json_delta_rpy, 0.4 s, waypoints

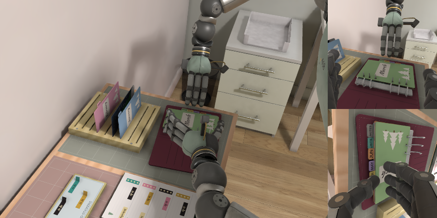R 407 -273 51, -5 62 -78, -12 78 62, 6, tips 0 -13 145, 23 11 146, 0 11 147, -23 11 147. L 387 -98 110, 26 -95 -15, -96 -25 -8, 126, tips 0 76 145, 23 -74 147, 0 -74 147, -23 -74 147. Base. Camera 352 633 747, 13 -76 -63, -98 -21 6

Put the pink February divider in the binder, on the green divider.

{"right": {"position": {"x": 60.2, "y": 21.7, "z": 50.2}, "rotation": {"roll": -10.7, "pitch": -6.2, "yaw": 22.6}, "grip": 0.06, "thumb": {"thumb_x": 0.0, "thumb_y": -0.1, "thumb_z": 0.0}, "index": {"index_x": 0.0, "index_y": 1.0, "index_z": 0.0}, "middle": {"middle_x": 0.0, "middle_y": 1.6, "middle_z": 0.0}, "ring": {"ring_x": 0.0, "ring_y": 0.8, "ring_z": 0.0}}, "left": {"position": {"x": 0.3, "y": 0.2, "z": -0.1}}, "base": {"forward": 0.0, "left": -0.1, "turn_left": 0.0}}
